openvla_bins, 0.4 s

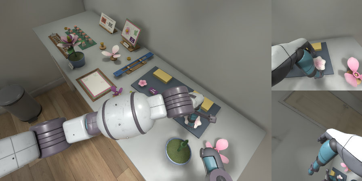R 159 104 157, 31 -79 52, 95 24 -20, 119, tips 21 -14 152, 30 130 154, 6 130 155. L 259 115 622, 27 70 67, -50 69 -52, 54, tips 22 -7 153, 22 -108 154, 9 -54 93. Camera 1473, 1 -61 -79

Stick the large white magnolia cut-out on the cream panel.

128 128 128 128 128 128 255 128 128 128 128 128 128 128 128 128 128 134 139 129 127 129 117 128 128 128 128 128 128 128 128 128
